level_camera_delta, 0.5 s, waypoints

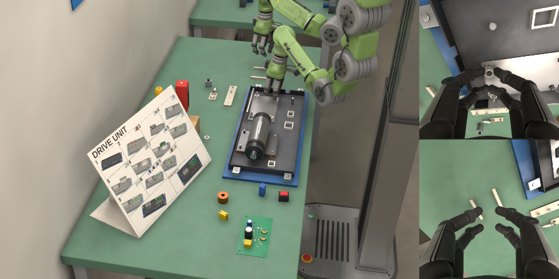R 205 1127 2076, 0 100 0, -59 0 -81, 21, tips 19 -19 146, 18 19 147, -18 19 147, -18 -19 147. L 224 1198 1864, -13 99 5, -37 0 -93, 12, tips 18 14 146, 18 -14 145, -18 -6 145, -18 6 145. Base. Camera 1246, -1 61 79, 100 2 0

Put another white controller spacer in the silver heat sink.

R501500500500500500501t500500500i500500500m500500500r500499500 L500510500500500500488t500493497i500511496m500511495r500489495 B500500500
